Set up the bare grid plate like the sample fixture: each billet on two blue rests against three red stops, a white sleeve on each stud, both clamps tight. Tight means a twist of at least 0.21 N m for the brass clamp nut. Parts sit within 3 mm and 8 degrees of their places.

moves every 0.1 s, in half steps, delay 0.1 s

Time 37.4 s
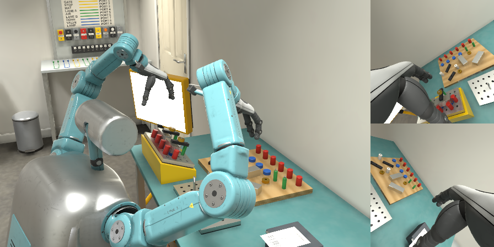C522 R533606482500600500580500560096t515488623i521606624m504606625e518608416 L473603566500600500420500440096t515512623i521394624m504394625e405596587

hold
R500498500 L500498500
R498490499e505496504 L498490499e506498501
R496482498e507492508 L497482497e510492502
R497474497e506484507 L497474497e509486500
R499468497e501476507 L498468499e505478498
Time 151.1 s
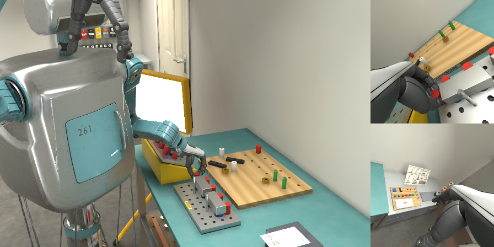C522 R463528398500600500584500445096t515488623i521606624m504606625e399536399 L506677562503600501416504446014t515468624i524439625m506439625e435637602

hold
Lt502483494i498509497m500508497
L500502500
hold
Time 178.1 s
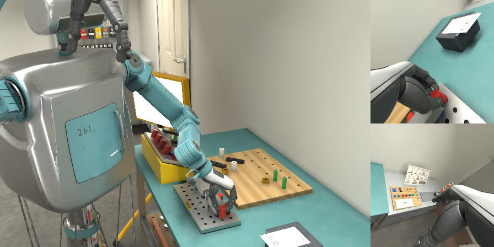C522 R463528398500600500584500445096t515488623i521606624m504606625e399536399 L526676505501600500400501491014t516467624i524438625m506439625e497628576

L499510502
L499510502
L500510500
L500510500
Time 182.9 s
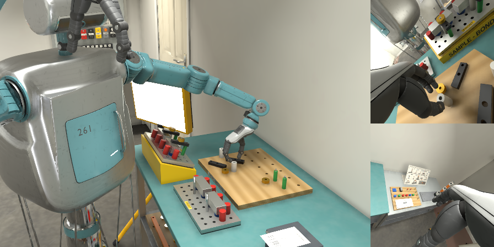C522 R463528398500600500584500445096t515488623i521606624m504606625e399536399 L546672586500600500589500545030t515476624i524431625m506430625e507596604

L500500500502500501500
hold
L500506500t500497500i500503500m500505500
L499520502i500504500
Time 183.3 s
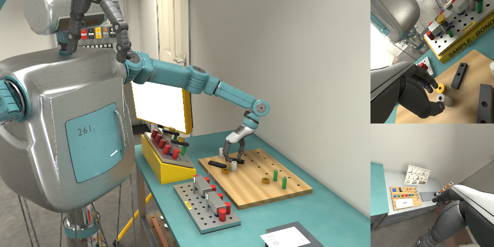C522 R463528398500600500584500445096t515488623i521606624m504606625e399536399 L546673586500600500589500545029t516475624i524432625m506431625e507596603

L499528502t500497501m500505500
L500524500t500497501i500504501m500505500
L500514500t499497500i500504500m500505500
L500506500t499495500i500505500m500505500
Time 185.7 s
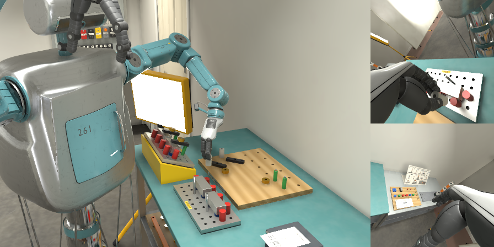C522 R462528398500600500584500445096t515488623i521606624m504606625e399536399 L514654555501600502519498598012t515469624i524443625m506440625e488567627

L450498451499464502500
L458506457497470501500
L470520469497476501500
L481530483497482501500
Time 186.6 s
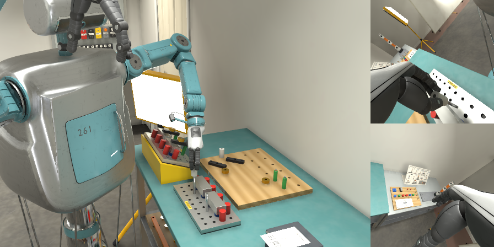C522 R463528398500600500584500445096t515488623i521606624m504606625e399536399 L504659545500600500492500600012t515469624i524443625m506440625e490569626

L500504500
L498506499498500499500
L500508500t500485495i499507497m499509496
L500508500t500487496i499506498m499508496
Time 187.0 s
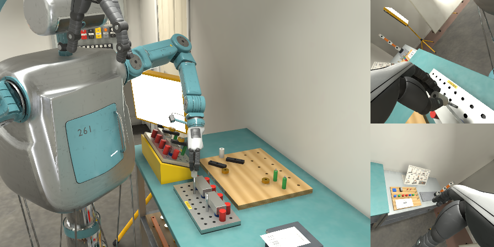C522 R463528398500600500584500445096t515488623i521606624m504606625e399536399 L504660545500600499492501600012t516469624i524443625m507440625e490570626

L500508500
L500508500i499505498
L500508500
hold
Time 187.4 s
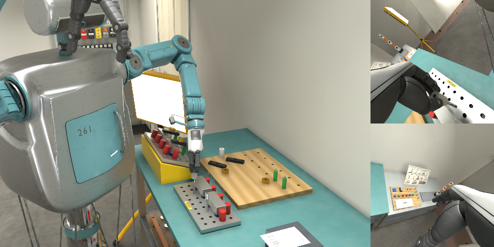C522 R463528398500600500584500445096t515488623i521606624m504606625e399536399 L504662545500600499492501600012t515469624i524443625m507440625e490571626

L500502500
hold
Lt501485495i499506498m499509496
hold
L500516500500498500500t501484495
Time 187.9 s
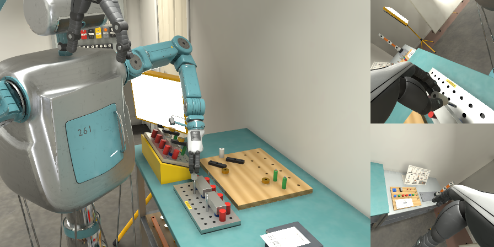C522 R463528398500600500584500445096t515488623i521606624m504606625e399536399 L504662545500600499492501600012t515469624i524443625m506440625e491572626

L500538500500494500500
L498550499500494500500i498507498
L498552499500494500500t501484495m500510496
L498544499t501483495
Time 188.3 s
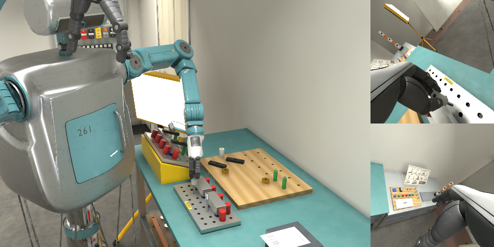C522 R463528398500600500584500445096t515488623i521606624m504606625e399536399 L504670545500600499488501599012t515469624i524443625m506440625e492578624

L500534500500498500500t501482494i498508497m500511495
L499524502t501481494m499511495
L499518502
L500512500
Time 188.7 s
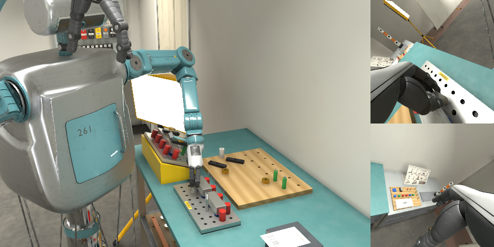C522 R463528398500600500584500445096t515488623i521606624m504606625e399536399 L504677545500600499487501599012t515469624i524444625m506440625e493583623

hold
hold
Lt501483495m500510496
L500498500t501492498i499503499m500505498
Lt500501500i500499500m500499500
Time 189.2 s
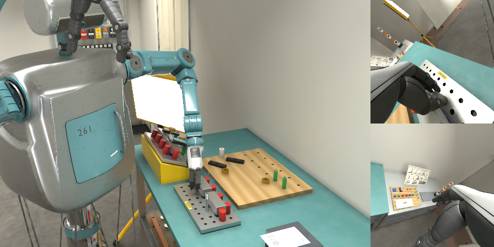C522 R463528398500600500584500445096t515488623i521606624m504606625e399536399 L504678545500600500487500599012t515469624i524443625m506440625e493583623

L500496500
L500494500t500501500i500498500m500498500
L500488500t500502500i500498500m500498500
L500466500t500504500i500496500m500496500
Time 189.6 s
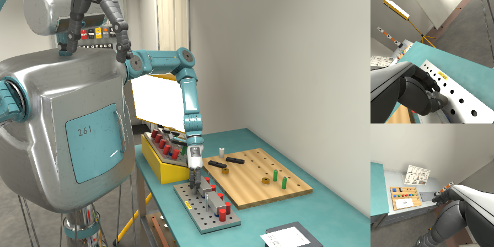C522 R463528398500600500584500445096t515488623i521606624m504606625e399536399 L504677545500600500487500599017t515471624i524441626m506437625e493582623

L501442503i500493500m500496500
L508436521500502500500t500501500m500498500
L517442541500506500500
L522460552500508500500
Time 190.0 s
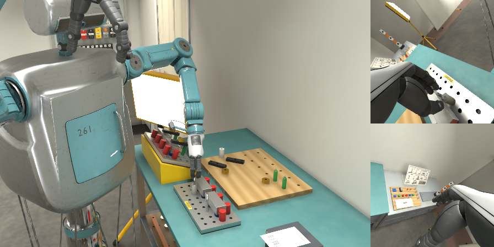C522 R463528397500600500584500445096t515488623i521606624m504606625e399536399 L506664549500600500489500599024t515474624i524434626m506434625e490569626

L525480555502506501500t500499500e481456509
L527492556500504500500e474480514
L530496564500506500500e467492520
L537498583500508500500e465500519
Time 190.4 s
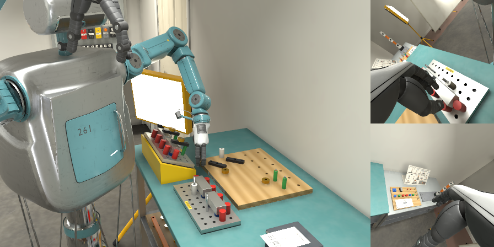C522 R463528397500600500584500445096t515488623i521606624m504606625e399536399 L512661563500600500493500600024t515473624i524434626m506434625e484563629

L542500596500510500500m501500500
L543504599500510500500
L545506600500510500500
L545506600500510500500
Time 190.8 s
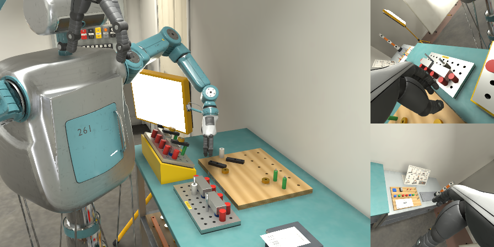C522 R463528398500600500584500445096t515488623i521606624m504606625e399536399 L521661584500600500500500600023t515473624i524434626m507434625e479564632

L545506600502510501500
L544506601502510501500
L545512600503510499500
L544524597503510499500
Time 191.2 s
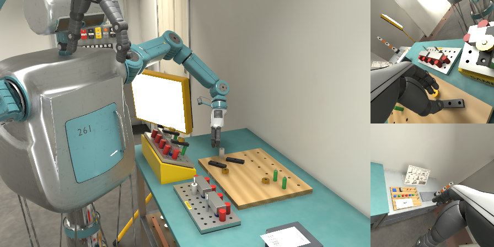C522 R463528398500600500584500445096t515488623i521606624m504606625e399536399 L530663606500600500508500600023t515473624i524434626m507434625e483569630

L536534580502508501500
L524542548503506499500
L512542523
L502526510
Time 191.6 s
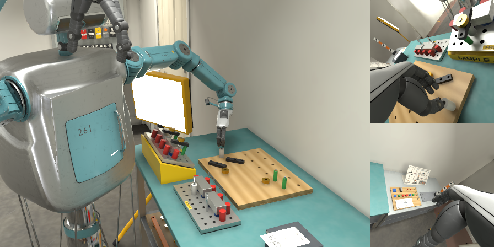C522 R463528398500600500584500445096t515488623i521606624m504606625e399536399 L536671618500600500512500599023t515473624i524434626m507434625e492578625

L499508502502500501500
hold
hold
L503504499t500495500i500505500m500505500
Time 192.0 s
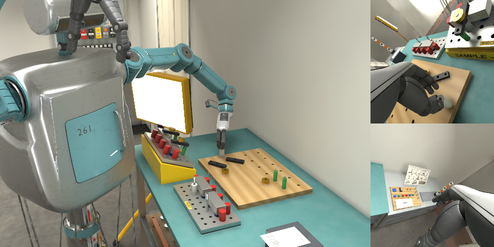C522 R463528398500600500584500445096t515488623i521606624m504606625e399536399 L536672618500600500512500599023t515473624i524434626m507434625e492579624

L500510500i500506500
L499514502t500495500i500506500m500505500
L499514502t500495500i499506500m500505500
L500514500t500496500i499506500m500505500
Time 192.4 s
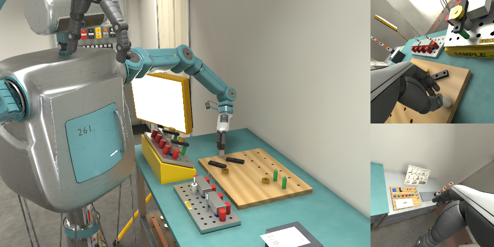C522 R463528398500600500584500445096t515488623i521606624m504606625e399536399 L536674618500600501512499599012t515467624i524441626m507440625e493580623

L500516500t500496500i500506500m500506500
L499516502t500495500i500507500m500501500
L499518502i500501499
Lt500494500
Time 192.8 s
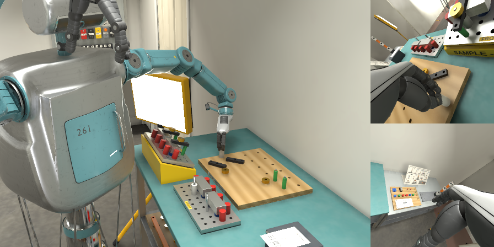C522 R462528397500600500584500445096t515488623i521606624m504606625e399536399 L536675618500600501512499599006t515464625i525445627m507441626e493582623

Lt500494500
Lt500494499
L499514497t500494498i499505499m499506498
L499506497t501494497
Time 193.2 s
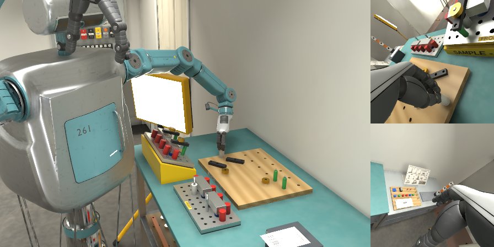C522 R462528397500600500584500445096t515488623i521606624m504606625e399536399 L536675618500600501512499599003t515461625i524445625m507440626e493582623

L498490490t501493497i499505499m499507497
L496468480499498502500t501491497i499504499
L489454456500496500500t501490497m500507497
Re500500500 L483454426500496500500t501489496i499505498e483432514
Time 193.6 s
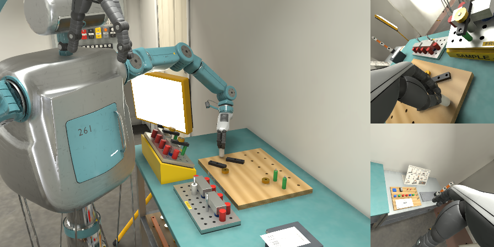C522 R463528398500600500584500445096t515488623i521606624m504606625e399536399 L535669613500600501511499599002t515462625i524447625m506441626e490574626

L481462408498494499500t501488496e488442508
L479474402497494501500t502487495m499508496
L479478400498494499500t502486495i498506498
L478482400500494500500t502485494i498506497m499509496
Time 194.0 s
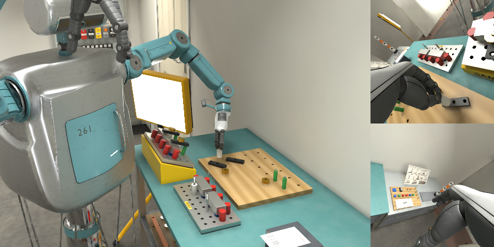C522 R463528398500600500584500445096t515488623i521606624m504606625e399536399 L530663592500600501507499600002t515461624i524447625m506441626e488564627

L476482399499494502500t502484494i498507497
L478484400497494501500t502483494i498508497m500510496
L478484400498494499500t502482493m500510495
L478484400t502481493m500511495
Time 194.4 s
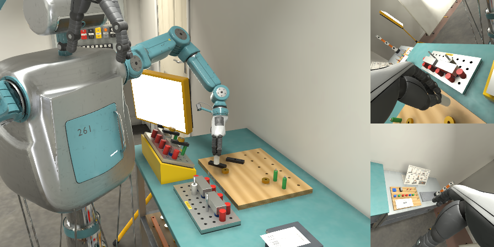C522 R463528398500600500584500445096t515488623i521606624m504606625e399536399 L526659570500600501502499600002t515461624i523447625m506441626e489562626

L478482400500494500500t503480492i498509496
L478484400499494502500
L476484399499494502500
L476484399497494501500
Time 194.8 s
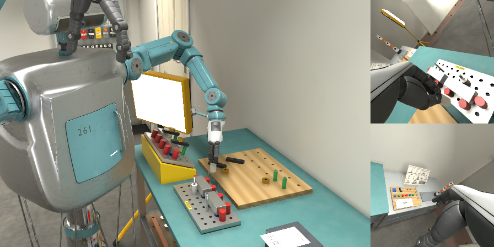C522 R463528397500600500584500445096t515488623i521606624m504606625e399536399 L521656548499600501499499600002t514461624i524447625m507441626e493569624

L478484400498494499500
L479486400500494500500
L482492404500492500500
L481502406501492498500
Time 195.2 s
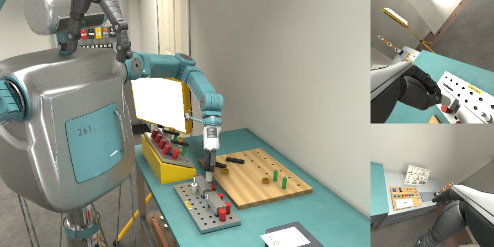C522 R463528398500600500584500445096t515488623i521606624m504606625e399536399 L516653527499600501494499600002t514461624i524447625m507441626e495594618

L484520429
L491534461498498499500
L496530485
hold
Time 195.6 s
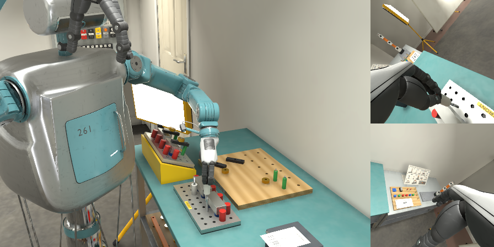C522 R462528398500600500584500445096t515488623i521606624m504606625e399536399 L514658516500600501491499600002t514461624i524447625m507441626e497607610

L500506500
hold
hold
L499502502
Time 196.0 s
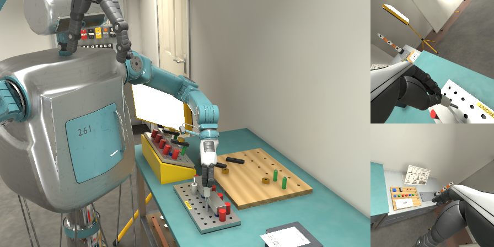C522 R463528397500600500584500445096t515488623i521606624m504606625e399536399 L514659516500600500492500600002t514461624i524447625m507441626e496607610

L501504503
L501508503
L501510503
L500510500
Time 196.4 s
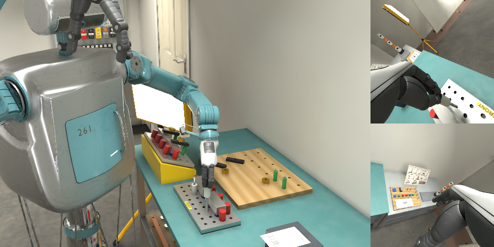C522 R463528397500600500584500445096t515488623i521606624m504606625e399536399 L514660517500600500492500600002t514461624i524447625m507441626e496607610

L500510500
L500510500
L500510500
L500510500
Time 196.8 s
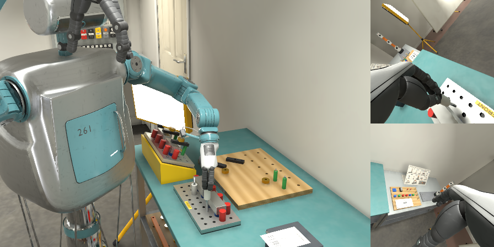C522 R463528397500600500584500445096t515488623i521606624m504606625e399536399 L514662517500600500492500600002t514461624i524447625m507441626e496608610

L500512500
L500512500
L499510502
L499506502
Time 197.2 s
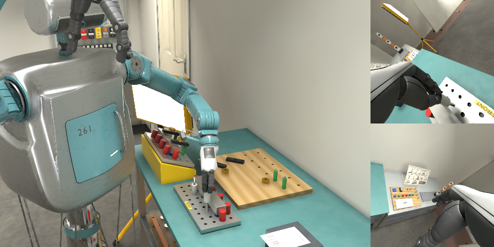C522 R463528398500600500584500445096t515488623i521606624m504606625e399536399 L514665517500600500492500600002t514461624i524447625m507441626e495609609

hold
hold
hold
L500498500t503487495i499503498m499506496
Lt502507500i502487501m500491499
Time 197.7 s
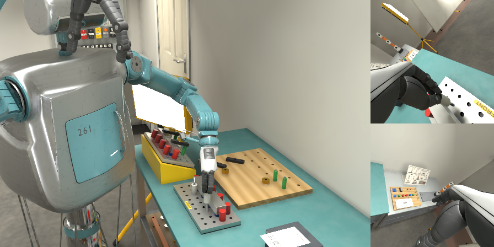C522 R463528397500600500584500445096t515488623i521606624m504606625e399536399 L514665517500600500492500600002t514461624i524447625m507441626e495609609

L500496500t501526500i501476501m500481499
L500494500t501531501i500472501m500476500
L502490501500498500500t500525500i499478499m499481500
L503480503500488500500i499488499
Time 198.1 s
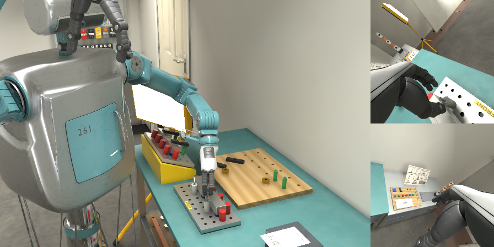C522 R463528398500600500584500445096t515488623i521606624m504606625e399536399 L514664517500600500491500600054t515488625i524420626m507418625e495609610

L506472507500476500500
L510478518500456500500t500501500m500499500
L516490527500438500500
L518500532500430500500
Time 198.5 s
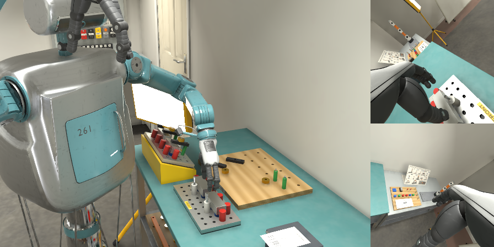C522 R463528398500600500584500445096t515488623i521606624m504606625e399536399 L516660520500600500461499592062t515492624i524415625m506415625e493606614

L521504531500430500500
L521508531500430500500
L519510531501430498500
L519512531501430498500
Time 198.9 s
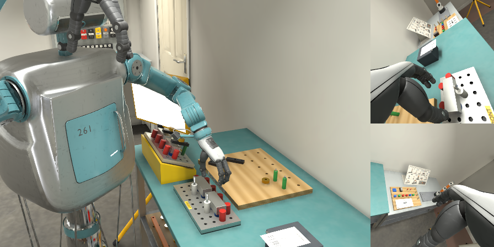C522 R463528398500600500584500445096t515488623i521606624m504606625e399536399 L521661528500600500420500560062t515492625i524415625m506415625e487612614

L519514531500428500500
L517520530502428501500
L516524527503430499500
L512530521503430499500
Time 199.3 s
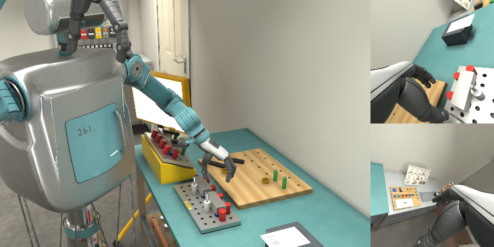C522 R463528398500600500584500445096t515488623i521606624m504606625e399536399 L525665534500600500401500510062t515492625i524415625m506415625e480624608

L509534515502432501500
L503536508502446501500
L501536503502464501500
L500522500500482500500
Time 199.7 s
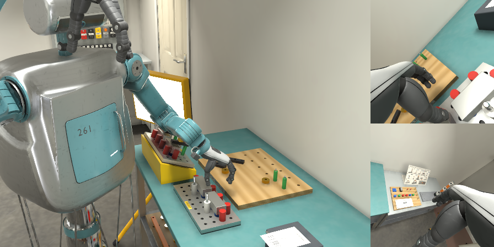C522 R463528397500600500584500445096t515488623i521606624m504606625e399536399 L526672537500600500405500470062t515492625i524415625m506415625e476634597

L499508497500494500500
hold
L500500500
hold
hold
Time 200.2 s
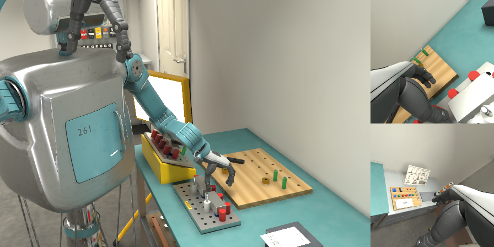C522 R463528398500600500584500445096t515488623i521606624m504606625e399536399 L526673536500600500406500467062t515492625i524415625m506415625e475635596

hold
L500506500
L500510500
L500512500
L500512500
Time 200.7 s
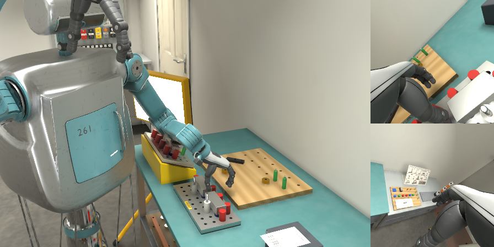C522 R463528398500600500584500445096t515488623i521606624m504606625e399536399 L526675537500600500406500467062t515492625i524415625m506415625e475635596

L500510500
L500510500
L500510500
L499506502
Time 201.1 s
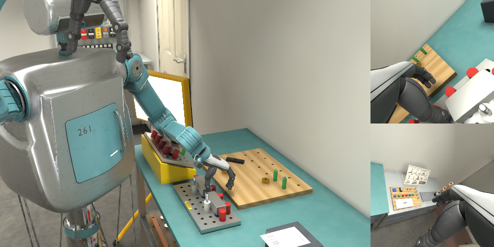C522 R463528398500600500584500445096t515488623i521606624m504606625e399536399 L526677537500600500405500467062t515492625i524415625m506415625e474636596

L498502504
L498500505
L498500505
L498500505
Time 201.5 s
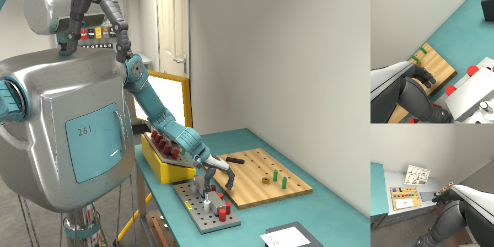C522 R463528398500600500584500445096t515488623i521606624m504606625e399536399 L525677537500600500405500467062t516492625i524415625m506415625e473635597

L499500506
hold
L499500502t499500500
hold
Lt498500499
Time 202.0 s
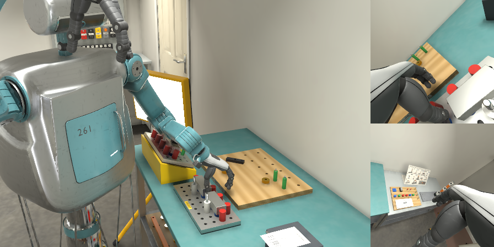C522 R463528397500600500584500445096t515488623i521606624m504606625e399536399 L525677538500600500406500467061t516492624i524415625m506415625e473635598

L501500498
L503498493
L505496489
L502498490
L500500496t501500501
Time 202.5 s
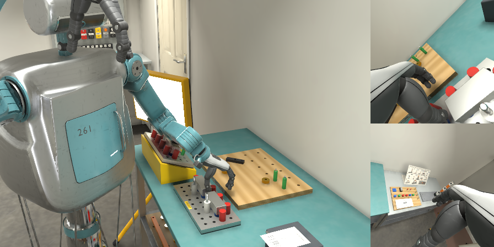C522 R463528398500600500584500445096t515488623i521606624m504606625e399536399 L526677537500600500406500467062t514492624i524415625m506415625e474636596

hold
hold
hold
L502500496
L503502493
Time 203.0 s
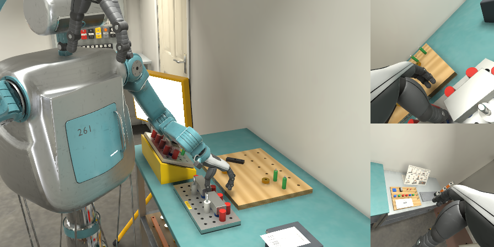C522 R463528398500600500584500445096t515488623i521606624m504606625e399536399 L526677536500600500405500467062t515492625i524415625m506415625e474636596

L503502493
L503502493
hold
hold
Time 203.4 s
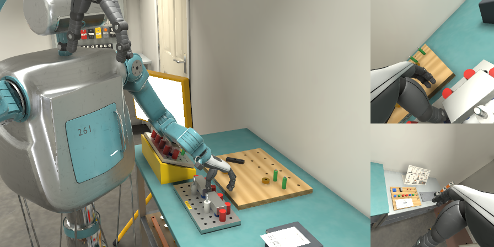C522 R463528398500600500584500445096t515488623i521606624m504606625e399536399 L526677535500600500405500468062t514492625i524415625m506415625e474636594

L498498504i500501500m500501500
L497496507t501495500i500507500m500507500
L498488505t501489500i500512500m500512500
L500478504t500489500i500512500m500512500
